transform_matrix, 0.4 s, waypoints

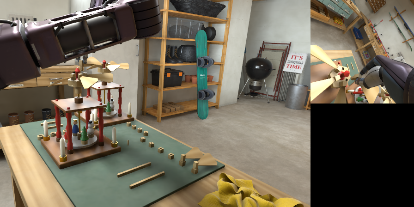R 480 -62 340, 22 4 -98, 4 100 5, 1, tips 13 29 105, 14 49 106, 6 37 55, -8 35 49, -18 34 44. Base. Camera -209 -584 422, 91 32 -26, 34 -94 6
matrix: -0.976 0.036 0.216 0.480 0.045 0.998 0.039 -0.062 -0.214 0.048 -0.976 0.340; gripper: 0.001; thumb: 0.013 0.029 0.105; index: 0.014 0.049 0.106; middle: 0.006 0.037 0.055; ring: -0.008 0.035 0.049; little: -0.018 0.034 0.044
base: 0.000 0.000 0.000

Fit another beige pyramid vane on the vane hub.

matrix: -0.975 0.022 0.222 0.480 0.034 0.998 0.048 -0.060 -0.220 0.054 -0.974 0.321; gripper: 0.000; thumb: 0.015 0.040 0.103; index: 0.015 0.040 0.103; middle: 0.005 0.037 0.055; ring: -0.009 0.036 0.049
